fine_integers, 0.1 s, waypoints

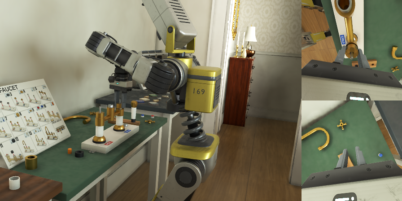R 488 -400 183, 41 -11 -91, -26 -97 0, 24. L 350 -117 158, 0 0 -100, 94 -34 0, 35. Base. Camera -290 1269 502, 32 -92 -20, -94 -34 6
48844,-39976,18335,29856,-3957,6574,2382,35014,-11677,15806,-25663,-18056,16,3528,0,0,0

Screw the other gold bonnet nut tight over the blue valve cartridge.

48870,-40022,18305,29857,-3959,6573,2382,35051,-11647,15841,-25682,-18064,4,55,30,-3,5
